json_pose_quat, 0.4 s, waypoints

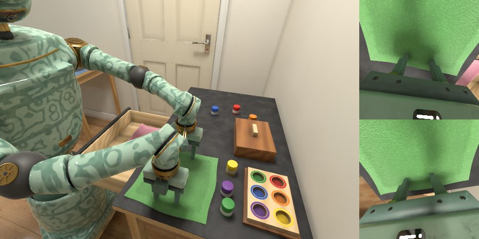R 642 -108 820, -1 -1 -100, 100 -1 -1, 53. L 645 75 820, -1 1 -100, -100 2 1, 53. Base. Camera 762 -382 1298, -24 79 -56, 96 30 1
{"right": {"position": [0.642, -0.108, 0.820], "rotation": [0.003, -0.711, -0.704, 0.008], "gripper": 0.053}, "left": {"position": [0.645, 0.075, 0.820], "rotation": [0.002, -0.700, 0.714, 0.006], "gripper": 0.053}, "base": [0.000, 0.000, 0.000]}

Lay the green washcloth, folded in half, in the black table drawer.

{"right": {"position": [0.642, -0.108, 0.815], "rotation": [0.002, -0.707, -0.707, 0.007]}, "left": {"position": [0.645, 0.076, 0.816]}, "base": [0.000, 0.001, 0.000]}
